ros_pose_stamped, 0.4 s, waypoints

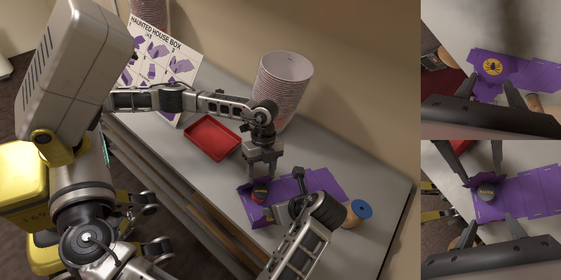R 498 -265 97, 5 40 -91, 99 -11 0, 61. L 511 -159 97, -5 -40 -92, 99 -12 0, 61. Base. Camera 187 -409 716, 30 55 -78, 91 -40 6
right_pose: {position: {x: 0.4982, y: -0.2655, z: 0.0967}, orientation: {x: -0.729, y: -0.652, z: -0.155, w: 0.137}}
right_gripper: {position: 0.0607}
left_pose: {position: {x: 0.5106, y: -0.1592, z: 0.0966}, orientation: {x: 0.731, y: 0.651, z: -0.153, w: 0.137}}
left_gripper: {position: 0.0607}
base: {forward: 0.0000, left: 0.0000, turn_left: 0.000}

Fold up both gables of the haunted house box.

right_pose: {position: {x: 0.4966, y: -0.2817, z: 0.0950}, orientation: {x: -0.737, y: -0.658, z: -0.113, w: 0.102}}
right_gripper: {position: 0.0575}
left_pose: {position: {x: 0.5126, y: -0.1442, z: 0.0966}, orientation: {x: 0.739, y: 0.657, z: -0.110, w: 0.098}}
left_gripper: {position: 0.0583}
base: {forward: -0.0001, left: 0.0000, turn_left: 0.000}
